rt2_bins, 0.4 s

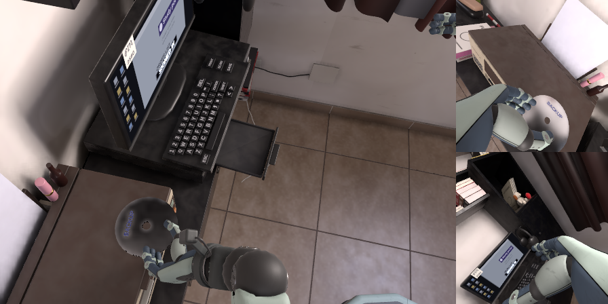R 530 -104 420, 41 91 -10, 89 -42 -19, 81, tips 13 -10 103, 18 89 104, 3 90 105, -11 90 102. L 559 448 198, 91 -5 -40, 20 -80 56, 49, tips 13 -11 104, 18 -71 105, 3 -74 105, -11 -76 102. Camera 339 478 880, 39 -29 -88, -54 -84 4

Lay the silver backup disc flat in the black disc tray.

0 128 128 128 128 128 128 0 128 128 128 128 128 128 128 128 128 128 128 128 111 119 112 81 120 158 141 128 125 128 128 133 128 128 133 128 128 133 128
